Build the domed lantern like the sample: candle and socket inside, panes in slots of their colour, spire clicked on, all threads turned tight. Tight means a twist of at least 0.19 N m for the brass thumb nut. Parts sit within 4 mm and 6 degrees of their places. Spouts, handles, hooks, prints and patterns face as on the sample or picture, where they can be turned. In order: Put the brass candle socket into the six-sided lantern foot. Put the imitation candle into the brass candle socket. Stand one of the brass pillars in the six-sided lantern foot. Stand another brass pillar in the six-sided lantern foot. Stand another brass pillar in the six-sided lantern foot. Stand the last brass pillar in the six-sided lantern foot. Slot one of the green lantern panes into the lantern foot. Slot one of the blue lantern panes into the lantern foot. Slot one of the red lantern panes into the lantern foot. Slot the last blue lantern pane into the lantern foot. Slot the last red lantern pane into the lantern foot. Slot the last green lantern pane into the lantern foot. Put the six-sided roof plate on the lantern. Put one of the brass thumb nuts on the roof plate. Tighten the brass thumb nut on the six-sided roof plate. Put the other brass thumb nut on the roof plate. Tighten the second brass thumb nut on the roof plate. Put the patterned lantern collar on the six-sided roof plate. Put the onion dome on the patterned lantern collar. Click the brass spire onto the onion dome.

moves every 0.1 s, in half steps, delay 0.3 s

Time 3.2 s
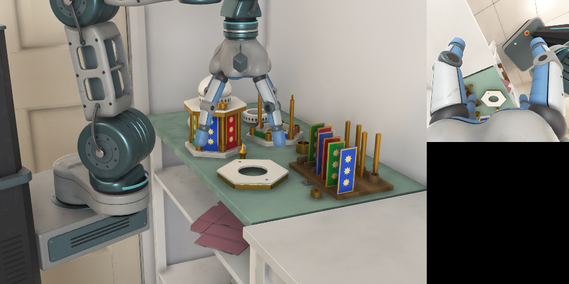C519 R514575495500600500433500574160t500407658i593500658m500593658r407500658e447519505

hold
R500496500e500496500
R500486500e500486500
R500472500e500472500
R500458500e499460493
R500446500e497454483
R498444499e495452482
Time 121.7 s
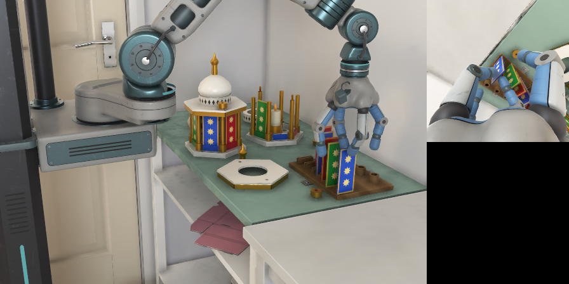C519 R576604546500600500470500595008t500486658i564500658m500513657r436500657e513503544

hold
Rt500504500m500496500
hold
Rm500496499
Rm500496499
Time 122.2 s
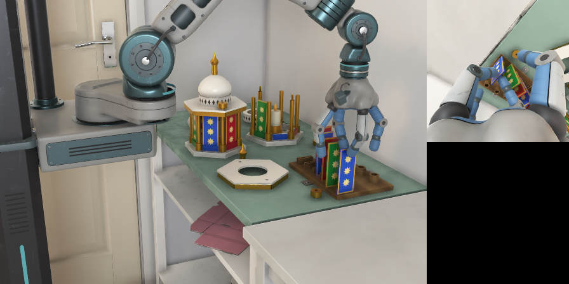C519 R576604546500600500470500595008t500486658i564500658m500513657r436500657e513503544

Rt500501499m500495498
Rt500502498m500493497
Rt500503497m500492496
Rt500504497
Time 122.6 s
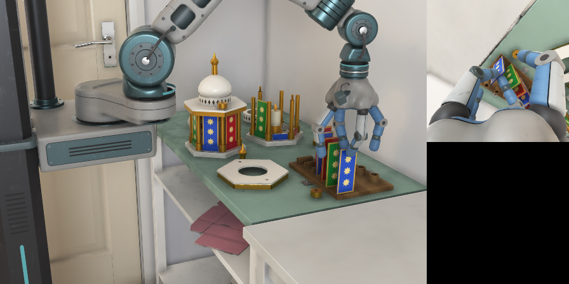C519 R576604546500600500470500595001t500490658i564500658m500510657r436500657e513503544

Rt500505497
Rt500506498m500494497
hold
hold
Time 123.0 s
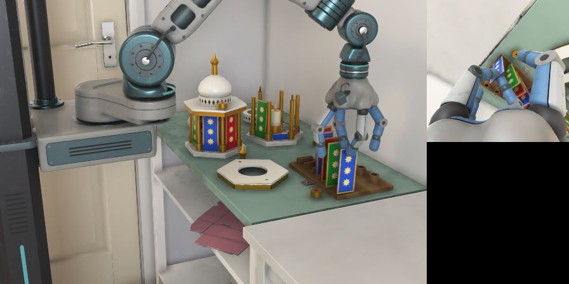C519 R576604546500600500470500595000t500489657i564500658m500508657r436500657e513503544

R500490500
R500476500
R500456500
R500436502
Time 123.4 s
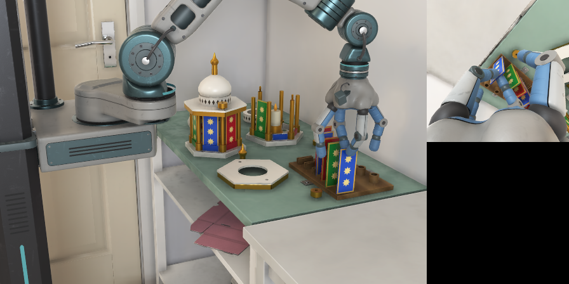C519 R576604546500600500470500595000t500490657i564500658m500508657r436500657e513503544

R497414508
R497400516
R494398530500502502500
R490404545500504502500e475482516
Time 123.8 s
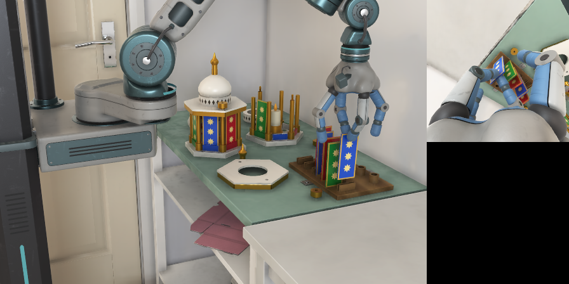C519 R576593546500600500470500595000t500490657i564500658m500508657r436500657e510500544

R484422569500504500500
R479442585500504500500
R478466601500504502500
R477484607500504502500
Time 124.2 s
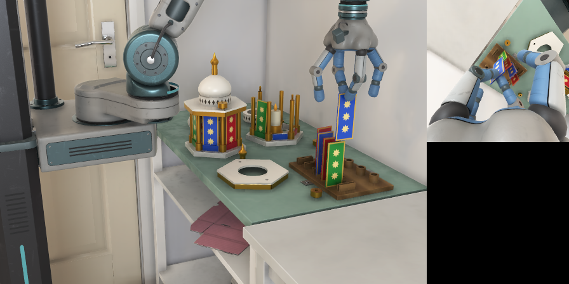C519 R574572554500600500472501596000t500490657i564500658m500508657r436500657e504494547

R473492608500504502500
R471494606500504500500
R473494608500504500500
R473494608
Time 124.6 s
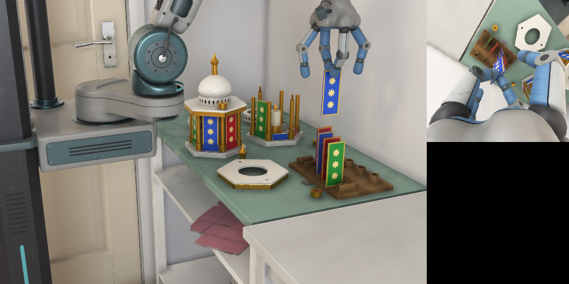C519 R569565575500600499475501597000t500490657i564500658m500508657r436500657e500492555

R471494608502504500500
R469494606502504500500
R469494606500504500500
R471494606500504500500e510510551
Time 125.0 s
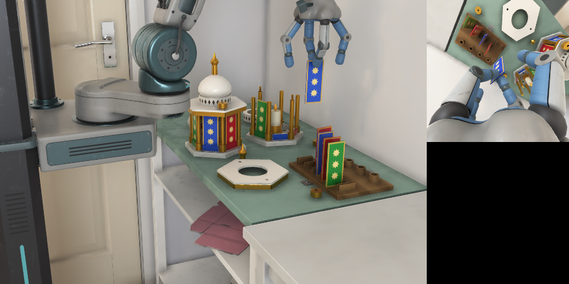C519 R563564598500600499477501597000t500490657i564500658m500508657r436500657e499491565

R473496606
R473496604502504500500
R473496608
R473498610500504500500
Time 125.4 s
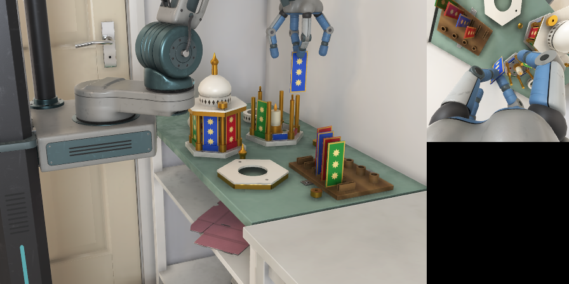C519 R557563621500600499481501598000t500490657i564500658m500508657r436500657e500491575

R475500608500504500500
R475502606
R475508604502502500500
R478516597
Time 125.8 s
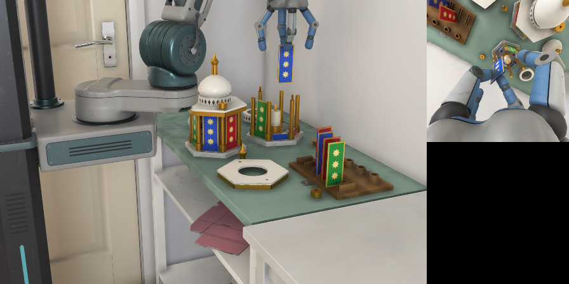C519 R551562644500600499483501599000t500490657i564500658m500508657r436500657e502494589

R484530575
R488544549
R494562524
R500578506
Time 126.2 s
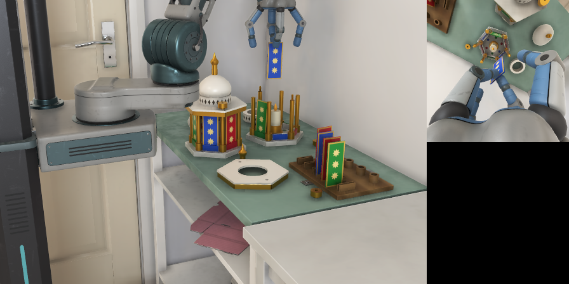C519 R546565665499600499485501599000t500490657i564500658m500508657r436500657e504498605

R500584498e512522503
R500580498500502500500
R500564498
R500544500
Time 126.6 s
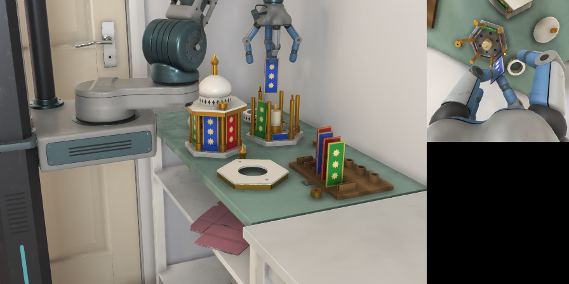C519 R545579670500600499485501599000t500490657i564500658m500508657r436500657e505502611

R500526500
R500516498
R500510500
R500508500
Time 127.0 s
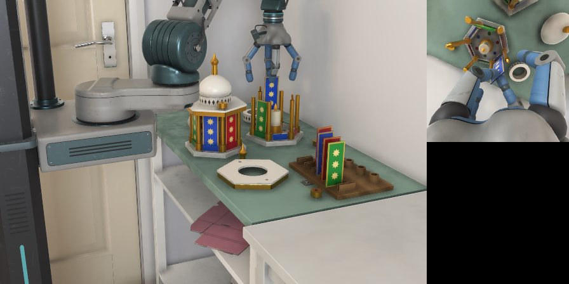C519 R545592670499600499485501599000t500490657i564500658m500508657r436500657e507506612

hold
hold
hold
hold
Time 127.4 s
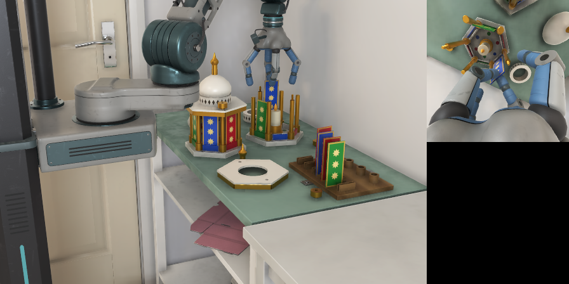C519 R545594669499600499485501599000t500490657i564500658m500508657r436500657e507507613

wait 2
R500502500
R500506498500502500500
R500510498
R500512498500502500500
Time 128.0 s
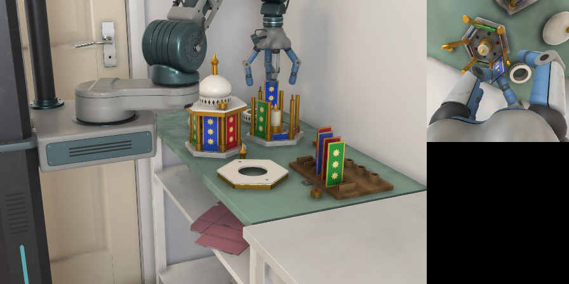C519 R545594669500600499485500599000t500490657i564500658m500508657r436500657e507507613

R498512500500502500500
R498512500500502500500
R500510500
R500510500
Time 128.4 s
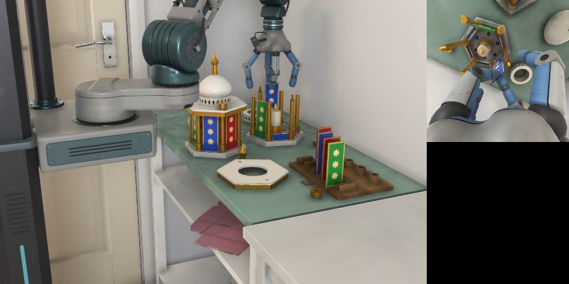C519 R545596669499600499487501599000t500490657i564500658m500508657r436500657e508507613

R500510500
R500512500
R500512500
R500512500
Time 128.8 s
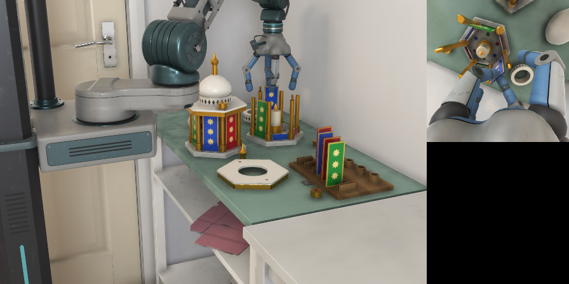C519 R545598669499600499488501599000t500490657i564500658m500508657r436500657e508508613

R500510502
R500510504
R502510506
R502510504
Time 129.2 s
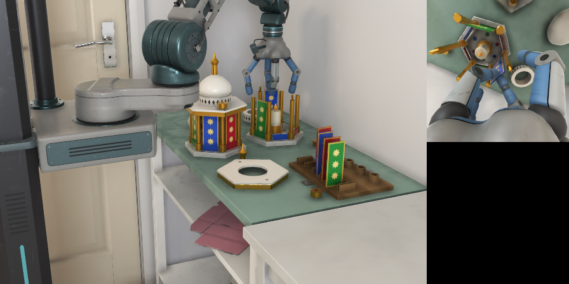C519 R545601669499600499488501599000t500490657i564500658m500508657r436500657e508509614

R500510502
R500510502
R500508502
hold
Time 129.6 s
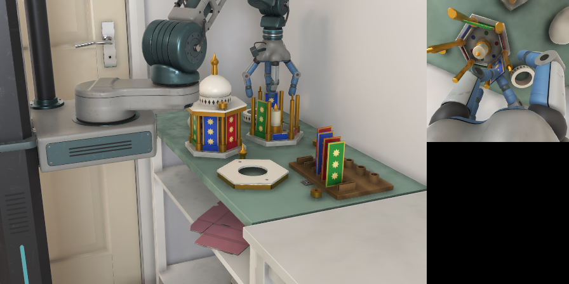C519 R545603670499600499488501599000t500490657i564500658m500508657r436500657e509510615

R500500500
Rt500500501m500499499
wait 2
Rt500501499m500498498
Rt500502498m500496498
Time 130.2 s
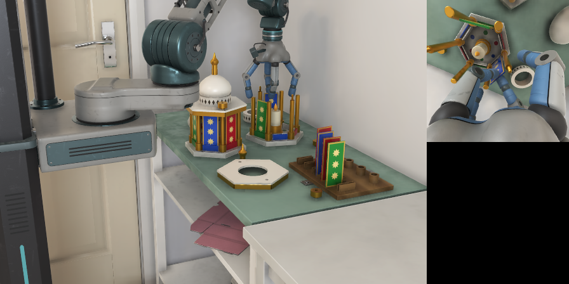C519 R545604671500600499488500599000t500490658i564500658m500509657r436500657e509510616

R500500498t500499500m500497499
R500500494t500500499m500498499
R501500492
Rt500502499m500498499
Rt500503499
Rt500502500
hold
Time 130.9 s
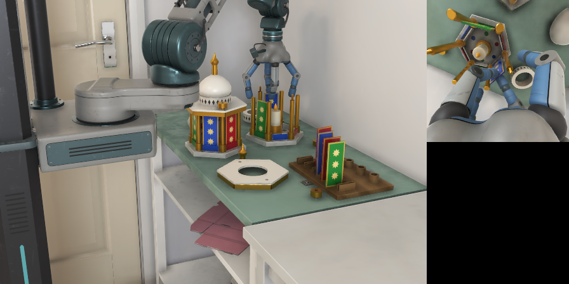C519 R545604670499600499488501599001t500489658i564500658m500508656r436500657e509510615

Rt500499500m500501500
hold
Rt500499500m500501500
Rt500499500m500501500
Rt500499500m500501500
Rt500499500
Rm500501500
Rt500501500
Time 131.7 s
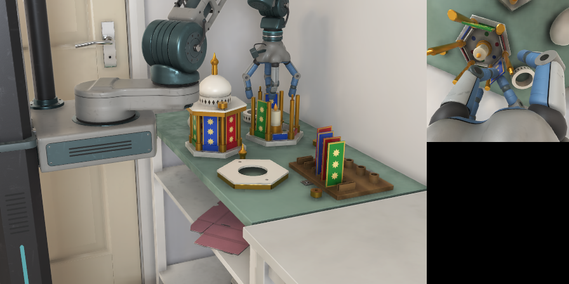C519 R545604670499600499488501599004t500488658i564500658m500510657r436500657e509510615

Rm500501501
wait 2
Rt500499500m500501500
Rm500501500
hold
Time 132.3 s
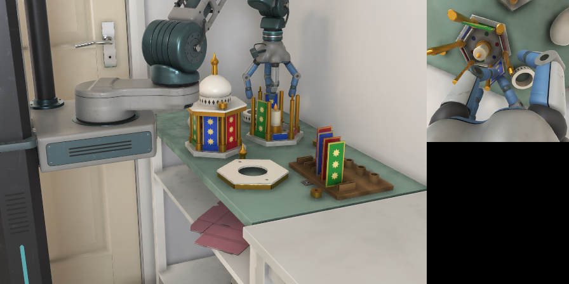C519 R545604670499600499488501599004t500488658i564500658m500512657r436500657e509510615

Rt500499500m500501500
Rt500499500m500501500
Rt500499500m500501500
hold
hold
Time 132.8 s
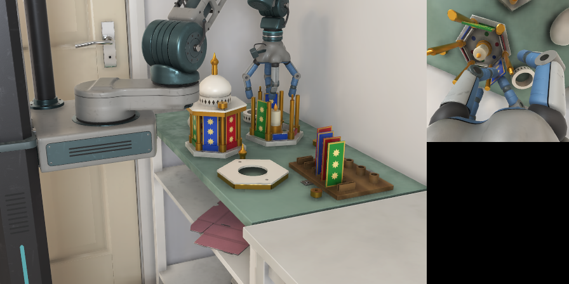C519 R545604670499600499488500599006t500487658i564500658m500513658r436500657e509510615

hold
R500498500
R500496500
R500494500
